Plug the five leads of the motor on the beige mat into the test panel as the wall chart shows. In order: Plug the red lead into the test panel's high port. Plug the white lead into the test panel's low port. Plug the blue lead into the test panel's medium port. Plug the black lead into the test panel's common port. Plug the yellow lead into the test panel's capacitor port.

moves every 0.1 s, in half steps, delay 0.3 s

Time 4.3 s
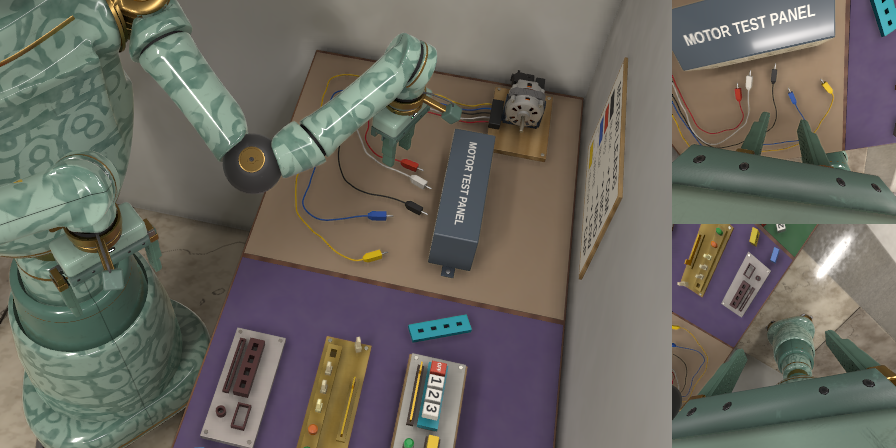C554 R432746401500600501420500440110e367688370 L535782494499600499440499420027e475746457

L530558578501488499500
L520568556501490499500
L513570535500492497500
L506560517
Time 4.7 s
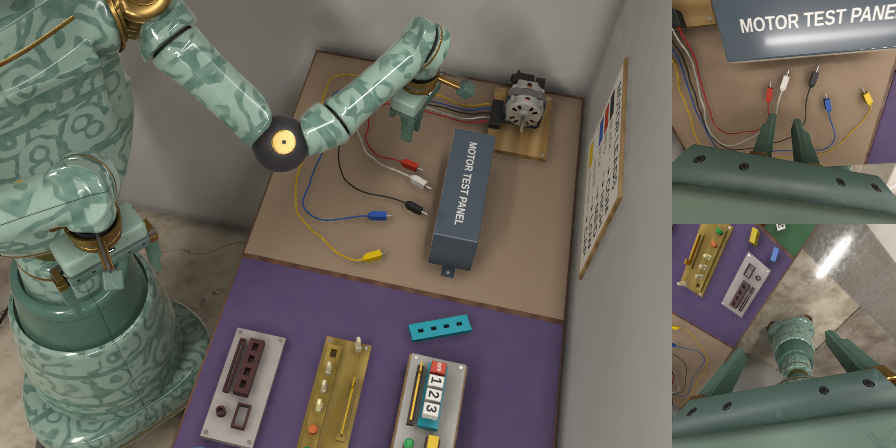C554 R432746401500600501420500440110e367688370 L542790512500600500449500414022e485753473

L501544504500498500500
L500526497
L499512499
L499504499
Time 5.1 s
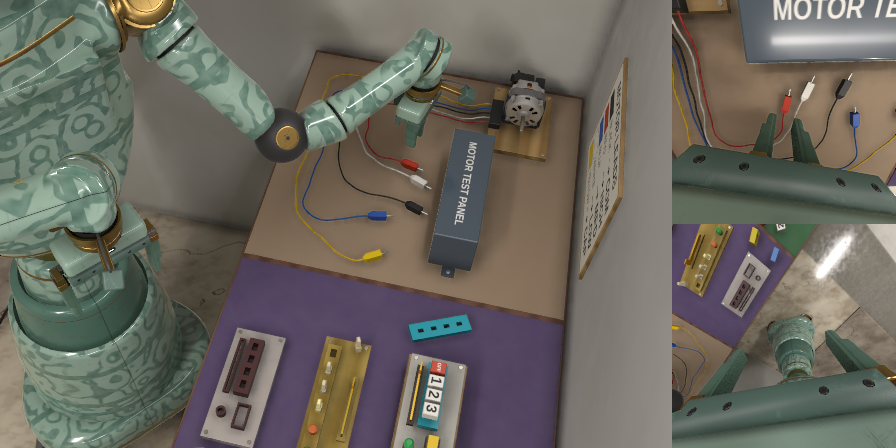C554 R432746401500600501420500440110e367688370 L546805521500600500454500411022e484762486

hold
hold
hold
L499522499
L499544499
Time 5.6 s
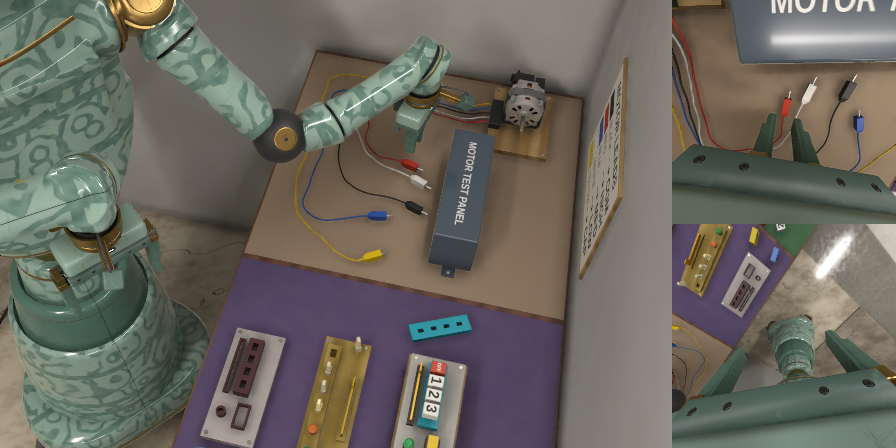C554 R432746401500600500420500440110e367688370 L546808520500600500454500411022e483763487

L497556500
L499556499
L499548499
L499534499
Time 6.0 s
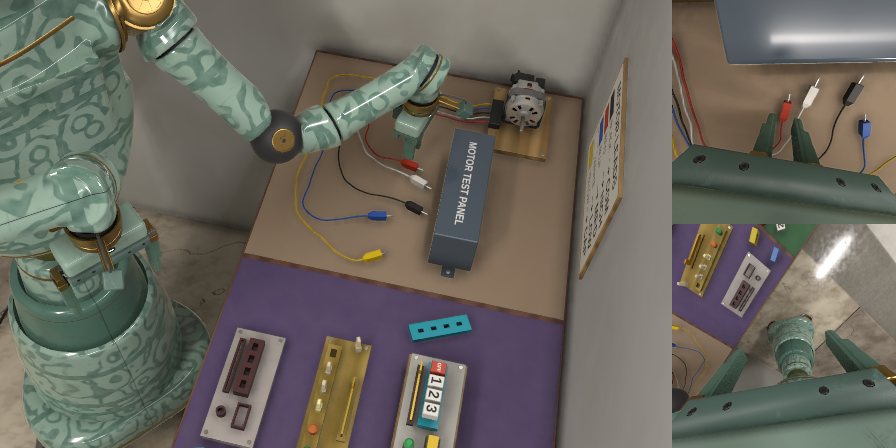C554 R432746401500600501420500440110e367688370 L546814520499600500454500411022e482765488

L497518500
hold
hold
L500500500499502499478
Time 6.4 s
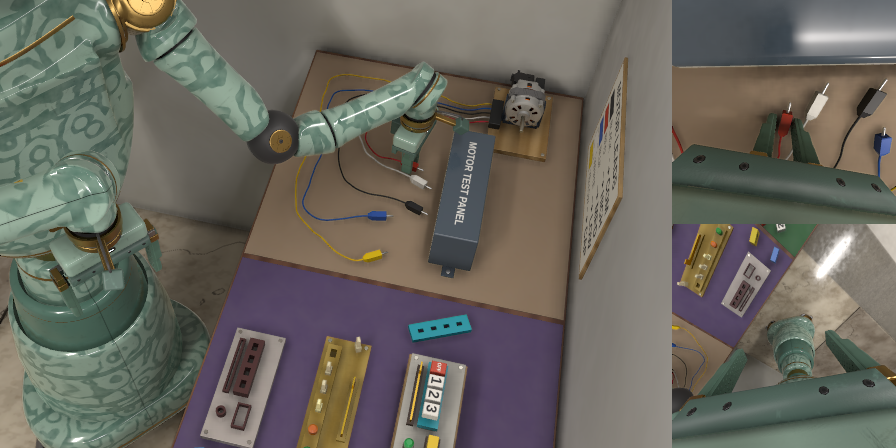C554 R432746401500600501420500440110e367688370 L546823520499600500454500411022e481768490

hold
L500500503501500499500
hold
hold
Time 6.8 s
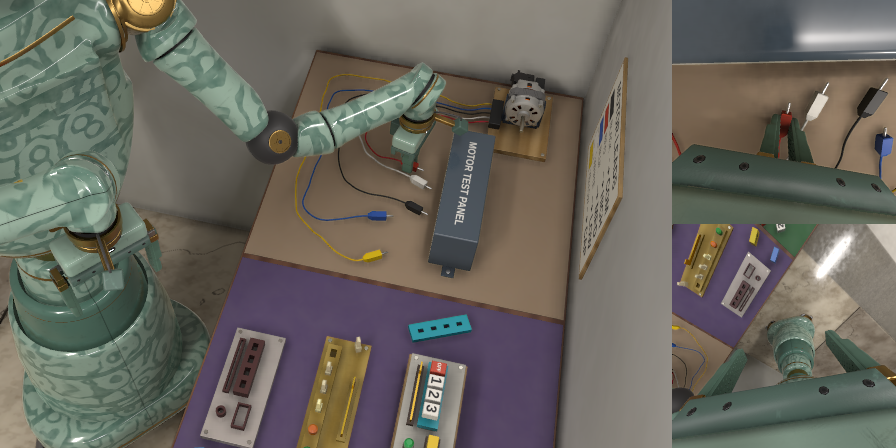C554 R432746401500600501420500440110e367688370 L546823520500600500454500411012e480768490

hold
L500478492500496500500
L503458477500490500500
L505452455500480500500
L507456439499474501500
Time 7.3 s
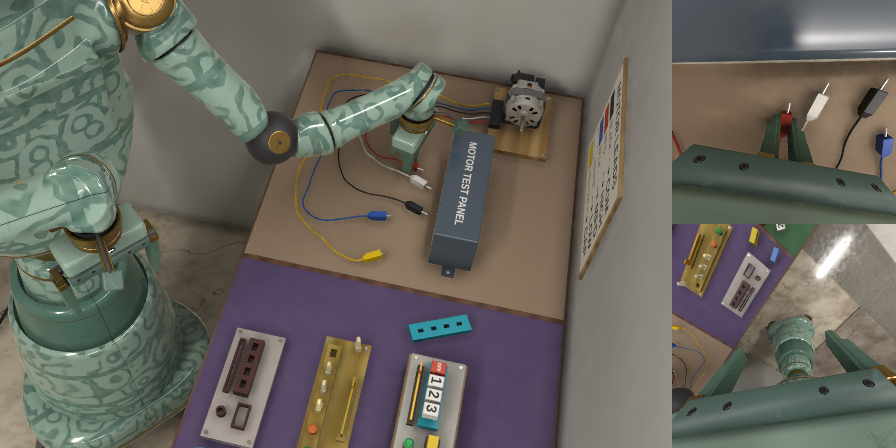C554 R432746400500600501420500440110e367688370 L546823520501600500454500411012e480768489

L508472435499476501500
L509492436500480500500
L515500453500486500500
L518500470500492500500
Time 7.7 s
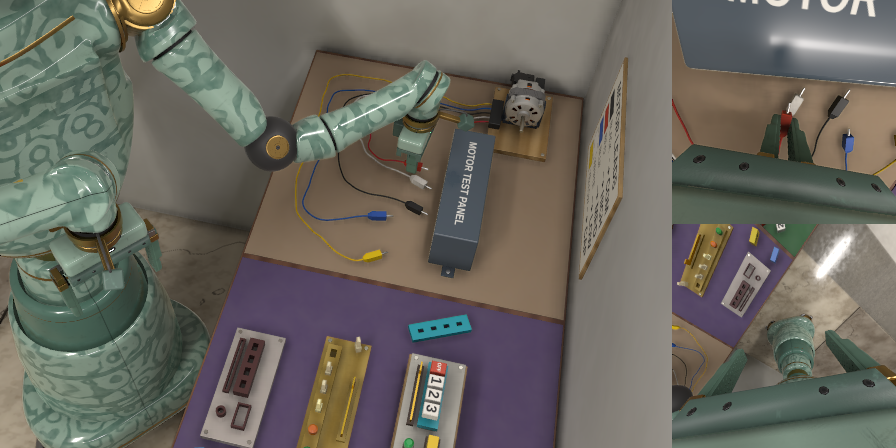C554 R432746401500600500420500440110e367688370 L546816513501600500463500407012e480765483

L515500487
L510500496
hold
hold
